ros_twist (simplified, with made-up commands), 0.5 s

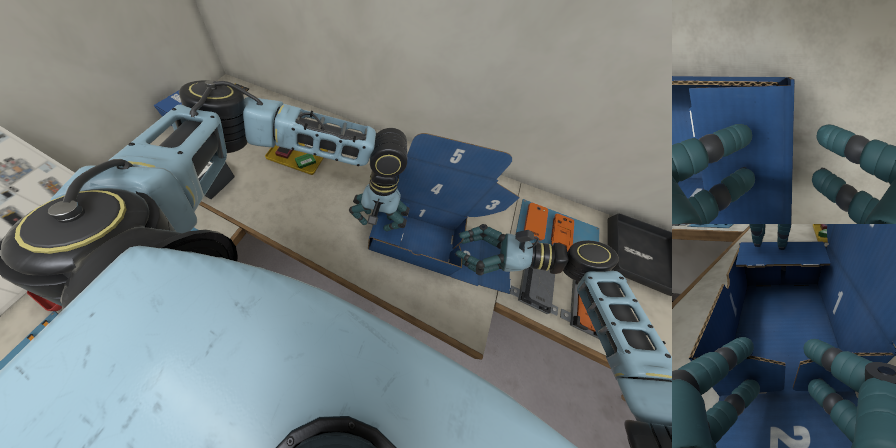R 449 -158 58, -10 88 -46, 99 12 1, 37, tips 20 -31 130, 19 23 129, -19 28 130, -19 -28 130. L 398 67 73, -10 -11 -99, -15 98 -9, 42, tips 19 29 113, 19 -29 113, -19 -29 113, -19 29 113. Base. Head 29 63. Camera 105 30 600, 40 22 -89, 48 -88 0

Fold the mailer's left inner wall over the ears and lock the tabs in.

right_twist: {linear: {x: 0.001, y: 0.001, z: 0.000}, angular: {x: 0.00, y: 0.00, z: 0.00}}
right_gripper: {position: 0.053}
right_thumb: {thumb_x: 0.000, thumb_y: -0.002, thumb_z: 0.000}
right_index: {index_x: 0.000, index_y: 0.000, index_z: 0.000}
right_middle: {middle_x: 0.000, middle_y: 0.000, middle_z: 0.000}
right_ring: {ring_x: 0.000, ring_y: 0.000, ring_z: 0.000}
left_twist: {linear: {x: 0.005, y: -0.036, z: -0.004}, angular: {x: -0.11, y: -0.01, z: 0.01}}
left_gripper: {position: 0.052}
left_thumb: {thumb_x: 0.000, thumb_y: 0.010, thumb_z: 0.007}
left_index: {index_x: 0.000, index_y: -0.009, index_z: 0.007}
left_middle: {middle_x: 0.000, middle_y: -0.016, middle_z: 0.009}
left_ring: {ring_x: 0.000, ring_y: 0.011, ring_z: 0.007}
cmd_vel: {linear: {x: 0.000, y: 0.000}, angular: {z: 0.000}}
head: {pan: 0.00, tilt: 0.00}
